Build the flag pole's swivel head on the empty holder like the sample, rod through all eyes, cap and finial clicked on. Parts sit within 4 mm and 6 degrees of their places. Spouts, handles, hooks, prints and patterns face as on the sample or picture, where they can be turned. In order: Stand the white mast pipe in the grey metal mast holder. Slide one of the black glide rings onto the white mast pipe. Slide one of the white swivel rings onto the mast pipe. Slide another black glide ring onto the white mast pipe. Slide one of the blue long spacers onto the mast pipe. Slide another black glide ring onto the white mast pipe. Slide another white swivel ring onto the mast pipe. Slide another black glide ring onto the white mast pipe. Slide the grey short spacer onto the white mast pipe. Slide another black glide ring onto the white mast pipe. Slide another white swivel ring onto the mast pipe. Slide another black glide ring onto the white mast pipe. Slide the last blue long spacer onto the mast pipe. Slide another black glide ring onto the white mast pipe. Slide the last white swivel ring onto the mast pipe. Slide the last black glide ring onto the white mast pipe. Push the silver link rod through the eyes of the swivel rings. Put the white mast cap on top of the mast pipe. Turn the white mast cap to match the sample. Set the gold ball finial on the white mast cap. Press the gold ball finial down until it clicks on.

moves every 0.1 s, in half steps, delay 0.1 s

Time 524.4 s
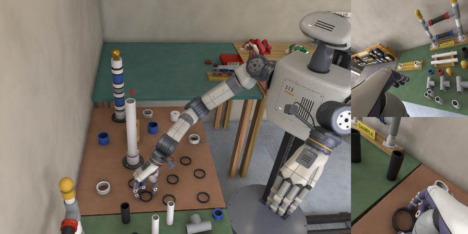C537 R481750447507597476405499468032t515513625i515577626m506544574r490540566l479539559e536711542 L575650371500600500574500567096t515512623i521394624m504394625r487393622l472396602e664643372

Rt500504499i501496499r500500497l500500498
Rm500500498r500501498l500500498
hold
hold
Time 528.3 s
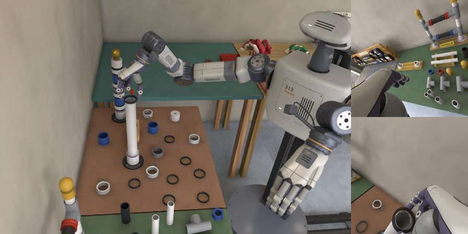C537 R463667496505597476403499475031t515514624i515577625m506544571r490541564l479539557e520676563 L575650371500600500574500567096t515512623i521394624m504394625r487393622l472396602e664643372

R500518500496500499500
R500516502485500496500e511512523
R499514504477500493500
R499512506469500492500
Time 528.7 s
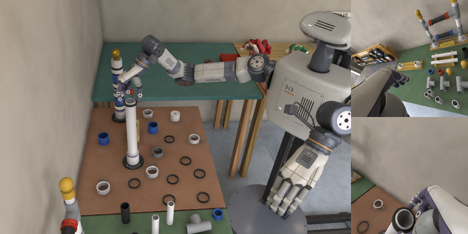C537 R463670496508595468403500475031t515514624i515577625m506544571r490541564l479539557e522679567 L575650371500600500574500567096t515512623i521394624m504394625r487393622l472396602e664643372

R499516506464500491500
R499528506464500491500
R499546504469500492500
R498572502479500495500
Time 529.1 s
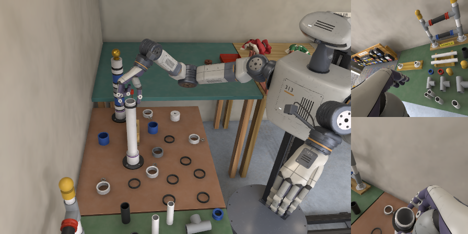C537 R463674496513585450403500475031t515514624i515577625m506544571r490541564l479539557e528687572 L575650371500600500574500567096t515512623i521394624m504394625r487393622l472396602e664643372

R500594502
R500610500
R502618500
R502622500
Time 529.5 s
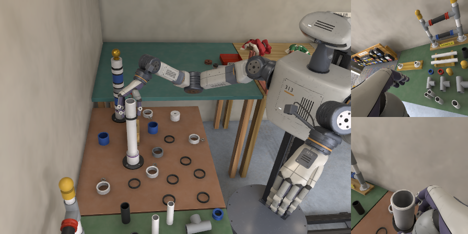C537 R463693496514582444403500475031t515514624i515577625m506544571r490541564l479539557e536698575 L575650371500600500574500567096t515512623i521394624m504394625r487393622l472396602e664643372

R502624500
R500622500
R500618500
R502608500
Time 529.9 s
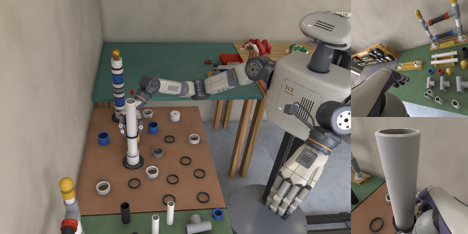C537 R463717496514582444403500475031t515514624i515577625m506544571r490541564l479539557e544708575 L575650371500600500574500567096t515512623i521394624m504394625r487393622l472396602e664643372

R502594500
R502566500
R502542498t501502500i500498500
R500518498t500501500i500499500
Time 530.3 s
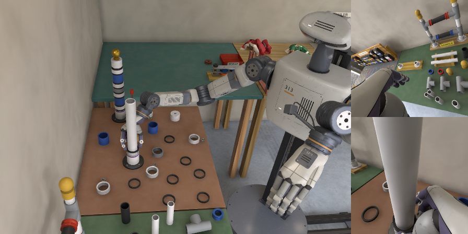C537 R464734496514582444403500475031t515514624i515577626m506544571r490541564l479539557e548713573 L575650371500600500574500567096t515512623i521394624m504394625r487393622l472396602e664643372

Rt500499500i500501500
Rt500496500i500503500
Ri500503500
Rt500498500i500504500
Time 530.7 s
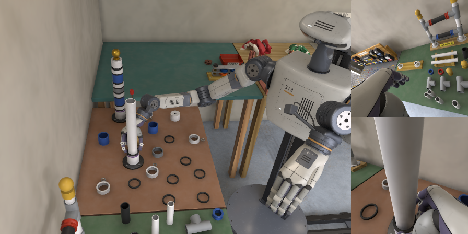C537 R464735496514582444403500475036t515511624i515580626m506544571r490541564l479539557e549713573 L575650371500600500574500567096t515512623i521394624m504394625r487393622l472396602e664643372

Rt500501500m500500501r500500501l500500501
Rt500501500m500500502r500500502l500500502
Rm500500502
Rr500499501
Rm500500501r500499501
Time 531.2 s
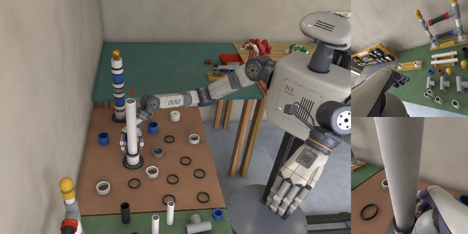C537 R464735496514582444403500475036t515511624i515582626m506544574r490540566l479539559e549713573 L575650371500600500574500567096t515512623i521394624m504394625r487393622l472396602e664643372

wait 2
R499486510500498502500t500497500i500503500
R497466521503496504500
R493438535504494503500
R492416543504494501500
R494398543506498501500
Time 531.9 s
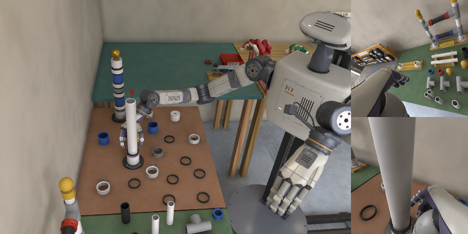C537 R463727501514583446404499472040t515509624i515585626m506544574r490540566l479539559e546708578 L575650371500600500574500567096t515512623i521394624m504394625r487393622l472396602e664643372

R497390539506502501500
R502384530506508501500
R505382524504512501500
R508382513504516501500
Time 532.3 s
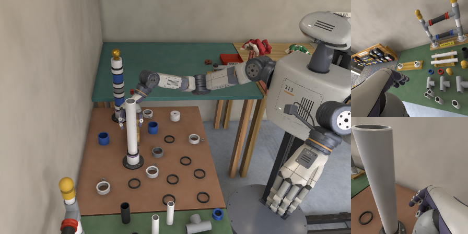C537 R462705508512585449403499475040t515509624i515585626m506544574r490540566l479539559e541698583 L575650371500600500574500567096t515512623i521394624m504394625r487393622l472396602e664643372

R508380503504520499500
R511382491504526499500
R511384478504530499500
R511392464504530499500
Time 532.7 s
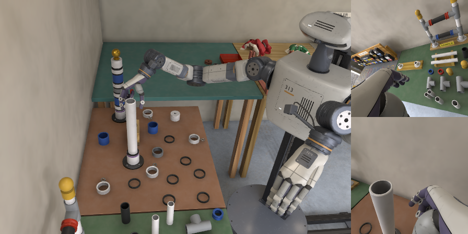C537 R464681508504587450400499490041t515509624i515585626m506544574r490540566l479539559e533685584 L575650371500600500574500567096t515512623i521394624m504394625r487393622l472396602e664643372

R508400453504530499500
R501424433504528499500
R493444416506526499500
R485474397506522499500
